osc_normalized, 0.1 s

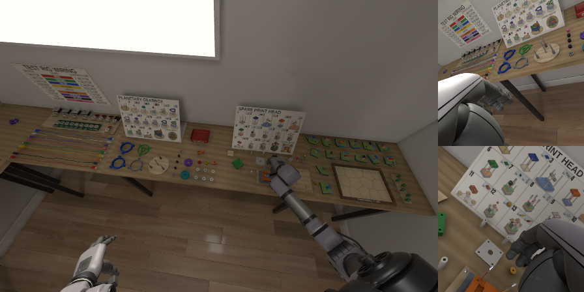R 402 -462 125, 2 0 -100, 85 -53 1, 66, tips 15 6 124, 24 87 125, 5 87 125, -14 87 122, -37 87 110. L 369 320 271, 0 0 -100, -100 0 0, 96, tips 15 12 123, 26 -105 124, 5 -106 125, -16 -106 122, -40 -102 103. Base. Head -28 58. Camera 221 -32 961, 47 -25 -85, -47 -88 0

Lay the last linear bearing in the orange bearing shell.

[-0.009, -0.002, 0.005, -0.001, 0.000, 0.027, -0.31, 0.000, 0.011, 0.000, 0.003, -0.010, 0.000, 0.000, -0.010, 0.000, 0.003, -0.013, 0.000, 0.001, -0.006, -0.001, 0.000, 0.000, 0.000, 0.000, 0.000, 0.000, -1.00, 0.000, 0.000, 0.000, 0.000, 0.000, 0.000, 0.000, 0.000, 0.000, 0.000, 0.000, 0.000, 0.000, 0.000, 0.000, 0.000, 0.000, 0.000, 0.000, 0.000]
